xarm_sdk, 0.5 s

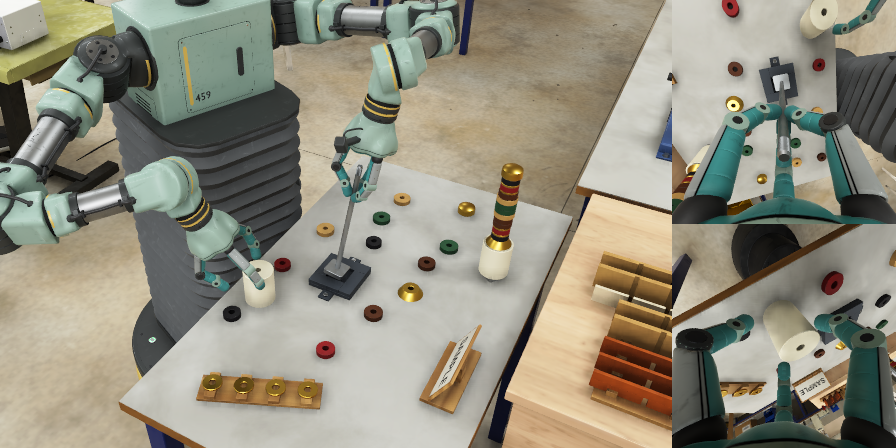R 434 -169 65, 22 40 -89, 43 78 46, 77, tips 0 -46 146, 40 23 147, -40 23 147. L 510 24 207, -9 -24 -97, -73 -64 23, 4, tips 0 9 146, 10 -6 146, -7 -5 146. Base. Camera 1256 -620 888, -62 50 -61, 62 78 1
right.set_servo_cartesian([434.1, -168.5, 64.5, 152.8, -0.1, 151.2])
right.set_gripper_position(460)
right.move_thumb(0.0, -46.2, 146.3)
right.move_index(40.3, 23.4, 146.8)
right.move_middle(-40.4, 23.4, 146.8)
left.set_servo_cartesian([510.2, 23.8, 206.7, 166.6, -6.6, -47.2])
left.set_gripper_position(21)
left.move_thumb(0.0, 9.1, 145.9)
left.move_index(10.1, -5.5, 146.4)
left.move_middle(-7.4, -4.7, 146.0)
base.move(0.0, 0.0, 0.0)

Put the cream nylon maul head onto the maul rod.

right.set_servo_cartesian([437.0, -163.2, 53.3, 152.9, 0.0, 151.2])
right.set_gripper_position(447)
right.move_thumb(0.0, -45.4, 146.8)
right.move_index(39.5, 22.6, 146.7)
right.move_middle(-39.4, 22.5, 146.7)
left.set_servo_cartesian([516.6, 40.5, 204.4, 166.7, -6.5, -47.1])
left.set_gripper_position(32)
left.move_thumb(2.0, -5.9, 136.9)
left.move_index(-12.4, 6.6, 131.4)
left.move_middle(12.2, 4.1, 132.9)
base.move(0.0, 0.1, 0.0)
